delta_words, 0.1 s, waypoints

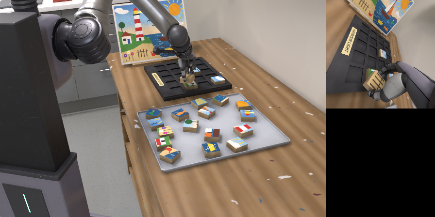R 62 531 1139, 5 99 -11, 37 8 92, 39, tips 13 13 104, 20 65 105, 5 65 106, -8 36 47. Base. Camera 610, -3 51 86, 100 5 0

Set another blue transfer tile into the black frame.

R left 53 down 9 away 64 tipnear 1 ccw 36 tipright 1 close 14t501517497i499491499m500492498r500500500 B500500501
